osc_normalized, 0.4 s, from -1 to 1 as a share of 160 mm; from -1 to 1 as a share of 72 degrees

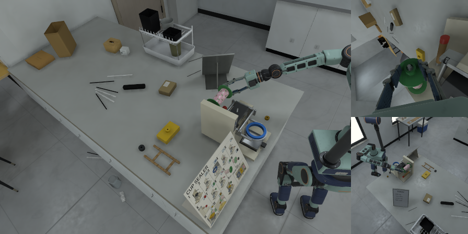R 352 603 273, -10 91 -41, -27 -42 -87, 56. Base. Camera -626 700 1243, 60 17 -78, 12 -99 -11

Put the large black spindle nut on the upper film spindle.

[0.019, -0.160, 0.104, 0.000, 0.000, 0.000, 0.19, 0.000, 0.000, 0.000]
